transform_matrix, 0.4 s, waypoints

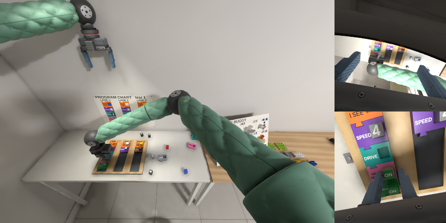R 532 408 54, 2 1 -100, 0 -100 -1, 30. L 756 352 575, 0 0 -100, 0 -100 0, 110. Camera 150 9 759, 77 0 -63, 0 -100 1
right matrix: 1.000 0.001 0.021 0.532 0.001 -1.000 0.006 0.408 0.021 -0.006 -1.000 0.054; gripper: 0.030
left matrix: 1.000 0.000 -0.002 0.756 0.000 -1.000 -0.001 0.352 -0.002 0.001 -1.000 0.575; gripper: 0.110

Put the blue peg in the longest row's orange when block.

right matrix: 0.999 0.052 0.015 0.510 0.052 -0.999 0.003 0.256 0.015 -0.002 -1.000 0.069
left matrix: 1.000 0.001 -0.001 0.756 0.001 -1.000 0.000 0.351 -0.001 0.000 -1.000 0.575
